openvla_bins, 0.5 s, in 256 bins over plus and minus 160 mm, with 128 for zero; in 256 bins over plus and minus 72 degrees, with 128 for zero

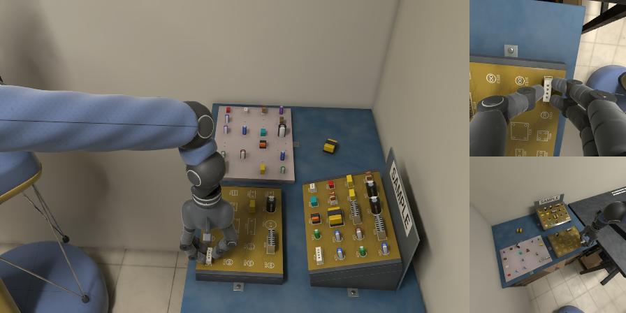R -60 218 1079, -2 74 67, -100 -3 1, 8, tips 0 -17 177, 15 15 178, -15 14 179. Base. Camera 928, 0 -74 -67

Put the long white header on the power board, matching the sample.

128 129 129 128 128 128 0 128 127 128 128 129 129 128 129 128 128 128 128
